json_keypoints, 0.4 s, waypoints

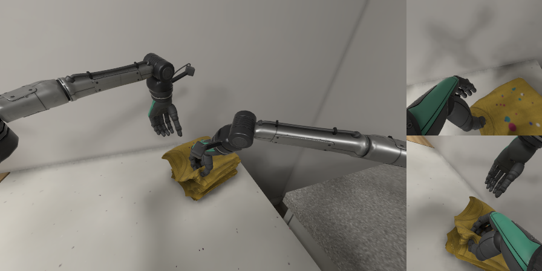R 520 -10 918, -3 7 -100, 81 59 2, 19, tips 16 37 121, 21 68 124, 4 73 124, -12 73 122, -28 75 109. L 642 81 992, -20 -31 -93, -75 -56 35, 59, tips 15 -10 125, 21 -84 126, 4 -84 126, -12 -85 122, -27 -87 109. Base. Head -2 22. Camera 173 -3 1270, 85 -3 -53, -3 -100 1
{"right": {"points": [523.4, -17.6, 1037.7, 504.1, -21.3, 917.7, 535.6, 1.8, 918.3], "thumb": [16.2, 36.6, 120.9], "index": [21.1, 68.0, 124.2], "middle": [4.2, 73.3, 124.4], "ring": [-12.4, 73.3, 121.5], "little": [-27.8, 75.4, 109.4]}, "left": {"points": [665.6, 118.3, 1103.8, 611.9, 58.9, 1006.1, 671.2, 103.4, 978.5], "thumb": [14.7, -9.9, 124.7], "index": [21.1, -84.1, 125.5], "middle": [3.9, -83.9, 125.5], "ring": [-12.4, -84.7, 121.6], "little": [-27.4, -87.1, 109.3]}, "base": [0.0, 0.0, 0.000], "head": [-0.034, 0.385]}

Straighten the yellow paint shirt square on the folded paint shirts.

{"right": {"points": [525.6, -16.1, 1037.7, 506.6, -19.5, 917.8, 536.2, 2.2, 918.1], "thumb": [15.6, 34.1, 123.0], "index": [21.1, 65.5, 124.6], "middle": [4.2, 67.3, 124.4], "ring": [-12.4, 65.0, 121.6], "little": [-27.9, 66.9, 109.3]}, "left": {"points": [665.2, 118.1, 1104.0, 611.8, 58.7, 1006.1, 671.1, 103.4, 978.7], "thumb": [14.7, -9.7, 124.7], "index": [21.1, -83.9, 125.5], "middle": [4.0, -83.8, 125.5], "ring": [-12.3, -85.3, 121.6], "little": [-27.0, -86.6, 109.3]}, "base": [0.1, 0.0, 0.000]}
